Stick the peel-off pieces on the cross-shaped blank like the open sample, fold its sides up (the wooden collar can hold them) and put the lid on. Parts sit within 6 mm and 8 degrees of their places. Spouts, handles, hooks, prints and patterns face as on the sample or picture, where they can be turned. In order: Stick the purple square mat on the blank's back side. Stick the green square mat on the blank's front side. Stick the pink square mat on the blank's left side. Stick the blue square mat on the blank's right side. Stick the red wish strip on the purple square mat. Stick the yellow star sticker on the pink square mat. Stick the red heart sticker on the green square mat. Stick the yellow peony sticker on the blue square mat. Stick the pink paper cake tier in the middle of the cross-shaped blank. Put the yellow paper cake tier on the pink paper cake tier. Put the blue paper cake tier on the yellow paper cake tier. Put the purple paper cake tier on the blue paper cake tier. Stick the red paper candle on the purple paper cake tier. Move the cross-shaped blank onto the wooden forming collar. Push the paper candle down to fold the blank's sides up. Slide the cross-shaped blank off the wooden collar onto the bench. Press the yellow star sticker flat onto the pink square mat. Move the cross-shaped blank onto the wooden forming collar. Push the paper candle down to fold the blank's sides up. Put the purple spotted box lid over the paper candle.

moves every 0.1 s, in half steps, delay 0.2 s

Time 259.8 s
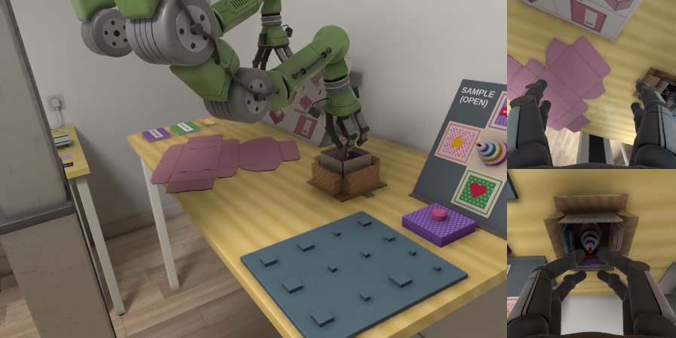C523 R554586486517598509453500588027t519478647i518521646m482521646r482479646e493536425 L514557552500600500573500431126t518574647i518426647m482426647r482574647e454511507

R468486483491500519500t500482500i500519500m500519500r500481500
R480496488494500513500t500482500i500519500m500519500r500480500
R489498492t500482500i500519500m500519500r500481500
R493498495t500485500i500516500m500516500r500484500
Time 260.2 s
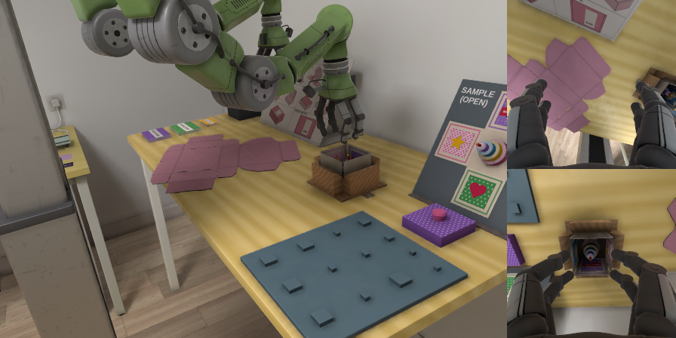C523 R548582483503600501453500588065t519458647i518540647m482540647r482460647e494534426 L514557553500600500573500431126t518574647i518426647m482426647r482574647e454511507

hold
hold
hold
hold
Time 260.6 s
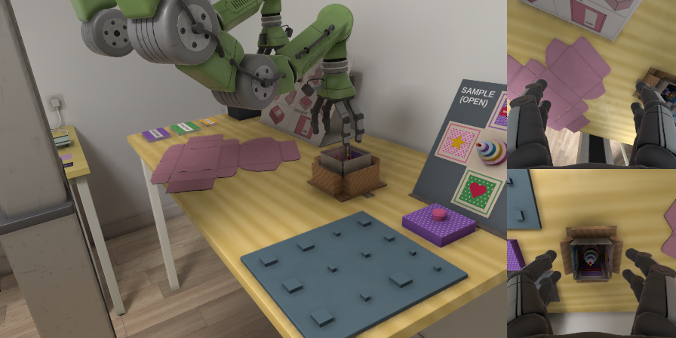C523 R546581482500600500453500588105t519439647i518560647m482560647r482440647e494533426 L514557553500600500573500431126t518574647i518426647m482426647r482574647e454511507

hold
hold
R498500498500490500500t500507500i500495500m500495500r500505500
R500500498500478498500t500513500i500489500m500490500r500511500
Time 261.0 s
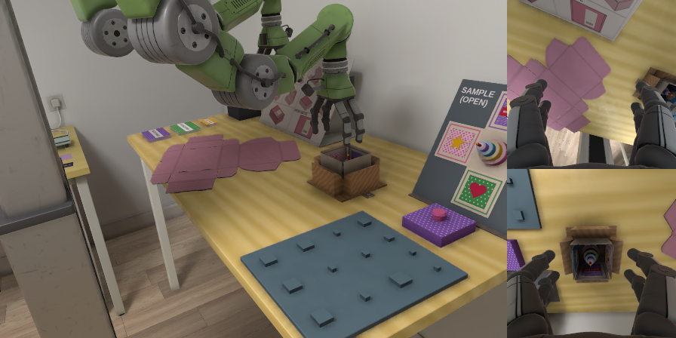C523 R546581482500600500453500588107t519438647i518561647m482561647r482439647e494533426 L514557553500600500573500431126t518574647i518426647m482426647r482574647e454511507

R500502498500462498500i500488500m500489500r500512500
R500504498502446498500t500508500i500489500m500489500r500512500
R502504498502432500500i500488500m500489500r500512500
R502506498502422498500t500503500i500488500m500489500r500512500
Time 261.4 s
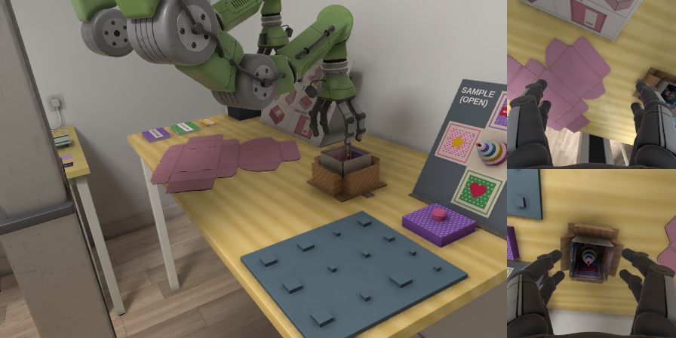C523 R546582482501600500436500577085t519450647i518551647m482552647r482449647e494533426 L514557553500600500573500431126t518574647i518426647m482426647r482574647e454511507

R502506498502416498500t500505500i500488500m500488500r500512500
R502508498502416498500t500507500i500488500m500488500r500512500
R504506501502416500500t500508500i500488500m500488500r500512500
R502508498502416500500t500509500i500488500m500488500r500512500
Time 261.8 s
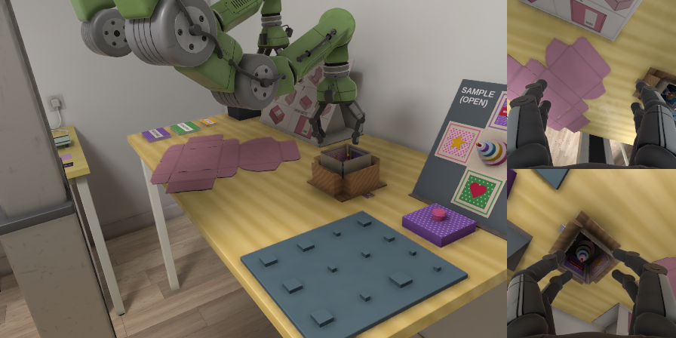C523 R547584483500600502402500522064t519456647i518536647m482537647r482464647e494533425 L514557553500600500573500431126t518574647i518426647m482426647r482574647e454511507

R502504500502416498500t500512500i500488500m500488500r500512500
R502506498502416498500t500512500i500489500m500488500r500511500
R502506498502416500500t500512500i500494500m500494500r500506500
R502506498502416500500t500513500i500495500m500495500r500504500
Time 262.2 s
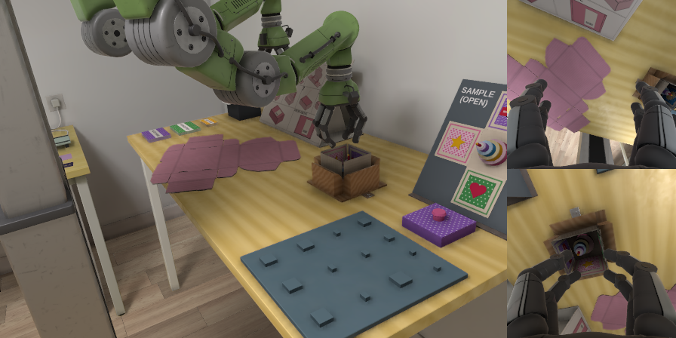C523 R548586483499600503408500461037t519469647i518523647m482523647r482478647e495532425 L514557553500600500573500431126t518574647i518426647m482426647r482574647e454511507

R504506501502416500500t500503499i500494498m500494498r500505498
R502506500502416502500t500506497i500488496m500487496r500512496
R502506498502418502500t500501500i500499500m500499500r500501500
R502506498502418502500t500507499i500495499m500495499r500505499
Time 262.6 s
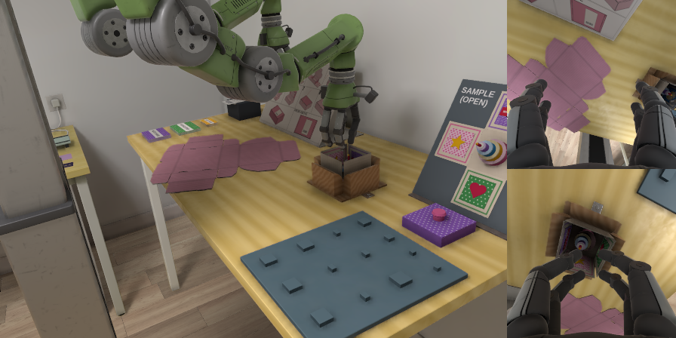C523 R549587484496600502448500414021t519478646i518515645m482515645r482485645e497529427 L514557553500600500573500431126t518574647i518426647m482426647r482574647e453511507

R504506501502420500500t500510498i500491497m500491497r500509497
R504504501502424500500t500501500i500504501m500504501r500496501
R500506498500430500500t500497501i500507502r500493502
R500504498500438502500t500495502
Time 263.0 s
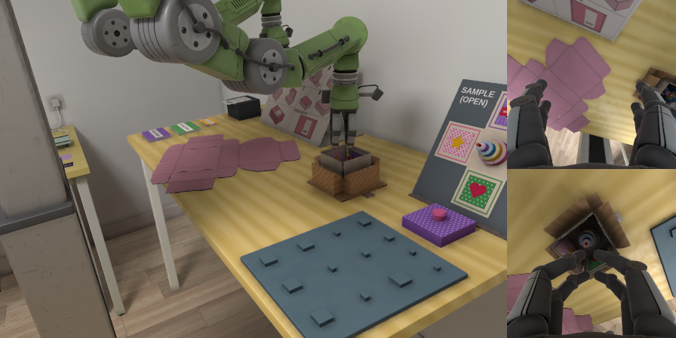C523 R550589484494600500504500400005t519487644i518508644m482509644r482492644e499527428 L514557553500600500573500431126t518574647i518426647m482426647r482574647e453511507

R500502498500452502500
R500500498500468500500
R498502498500482500500
R498500498500490500500
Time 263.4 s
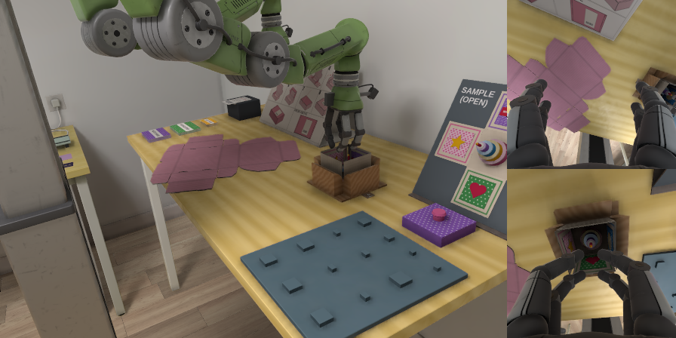C523 R550590484493600497540500408019t519482646i518517646m482518646r482482646e500525430 L514557553500600500573500431126t518574647i518426647m482426647r482574647e453511507

hold
Rt500499500i500502500m500502500r500498500
hold
hold
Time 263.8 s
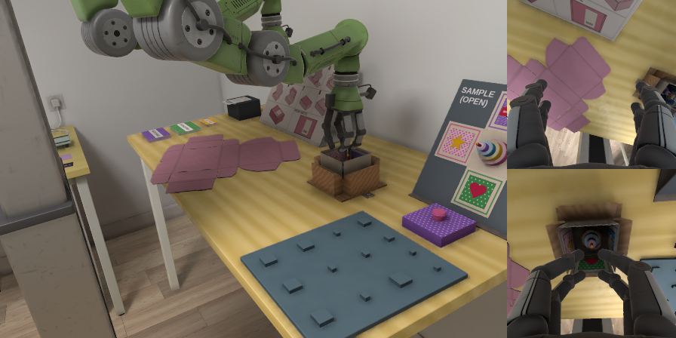C523 R550590484493600497544500410022t519481646i518519646m482519646r482481646e500525430 L514557553500600500573500431126t518574647i518426647m482426647r482574647e453511507

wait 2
R500506500494496497500
R500516500489494494500
R498522500493496495500
R498524498
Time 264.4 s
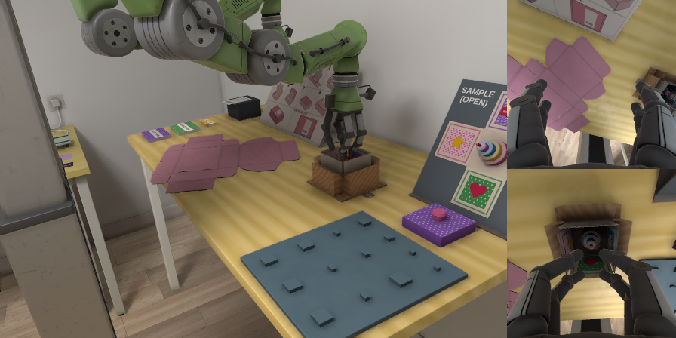C523 R550592484495600492546495411022t519481646i518519646m482520646r482480646e500524432 L514557552500600500573500431126t518574647i518426647m482426647r482574647e453511507

R498524498
R498524498
R499520496
R499516496
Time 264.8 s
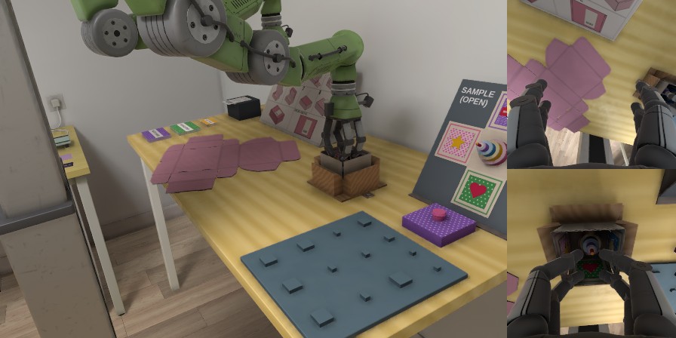C523 R550597484496600491546494411022t519481646i518519646m482520646r482480646e500525433 L514557553500600500573500431126t518574647i518426647m482426647r482574647e453511507

R498512498
R498512498
R499510496
R497510495i500502501r500497501
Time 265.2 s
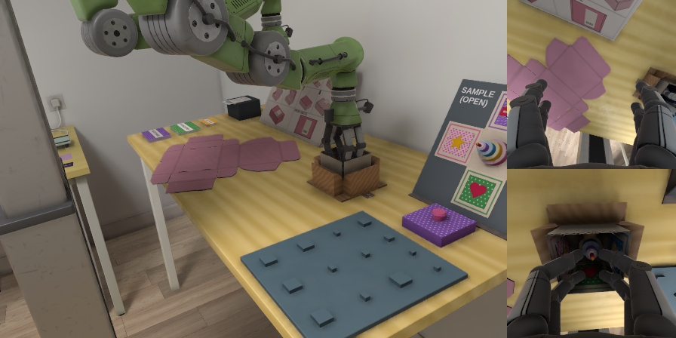C523 R550600484496600492546494412021t519481646i518518646m482519646r482482646e501525433 L514557553500600500573500431126t518574647i518426647m482426647r482574647e453511507

Rr500496501
Ri500503501
Rt500505500i500496500m500496500r500502501
Rr500503501
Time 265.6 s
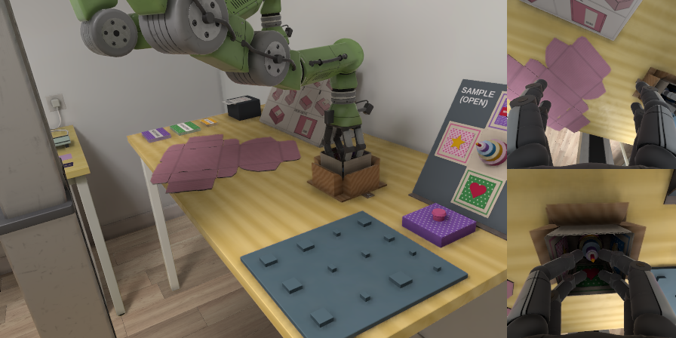C523 R550601484496600492546495412021t519481646i518518646m482519646r482484646e501525433 L514557552500600500573500431126t518574647i518426647m482426647r482574647e454511507

Ri500495500
Rt500499500i500501500m500496500r500505500
Rm500496500r500505500
Rr500505500
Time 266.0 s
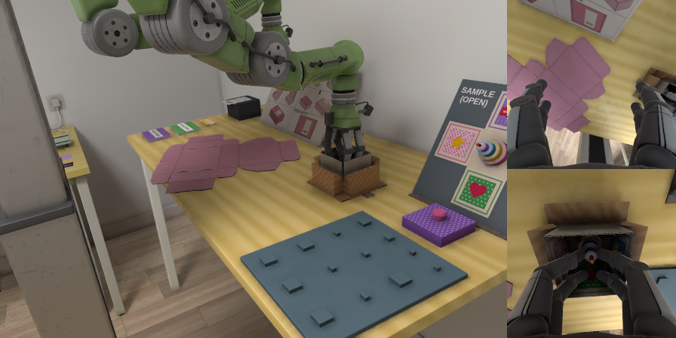C523 R550602484496600492546494412015t519484647i518515647m482515646r482487647e501525433 L514557553500600500573500431126t518574647i518426647m482426647r482574647e454511507

Rm500496500r500505500
Rm500496500r500505500
Rm500496500r500505500
Rm500496500
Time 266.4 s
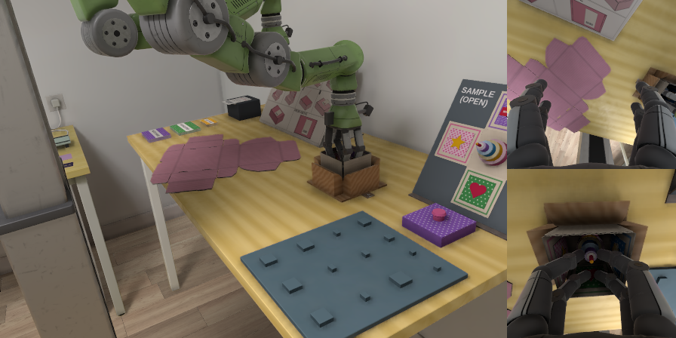C523 R550602484496600492546494411016t519483647i518515646m482510646r482493647e501525433 L514557553500600500573500431126t518574647i518426647m482426647r482574647e453511507

Rm500496500
Rt500501500i500499500m500499500r500502499
Rt500506498i500492497m500492496r500510495
Rt500511496i500485494m500485492r500517491
Rt500514494i500480491m500481489r500521488
Rt500511495i500484493m500484492r500517491
Rt500507498i500490497m500490496r500511495
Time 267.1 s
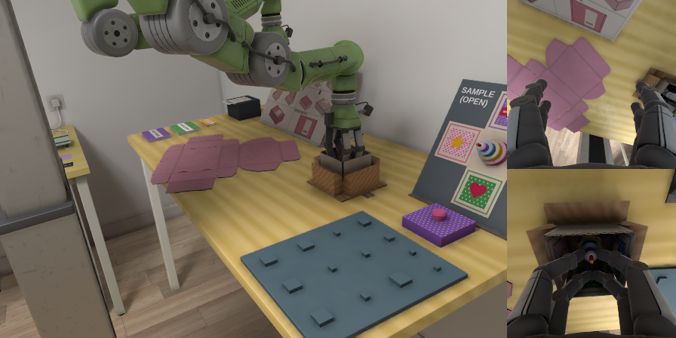C523 R550602484496600492546494411013t519485646i518514646m482507646r482496646e501525433 L514557553500600500573500431126t518574647i518426647m482426647r482574647e453511507

Rt500505498i500492497m500492497r500509496
hold
Ri500492497
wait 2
R498496498
R498494498
R500492498
R500492498
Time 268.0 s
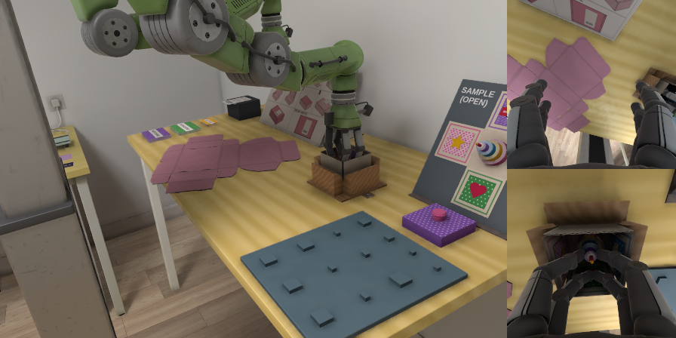C523 R550602484496600492546494411013t519485646i518514646m482507646r482496646e501525433 L514557553500600500573500431126t518574647i518426647m482426647r482574647e453511507

R500492498
hold
R498496498
hold
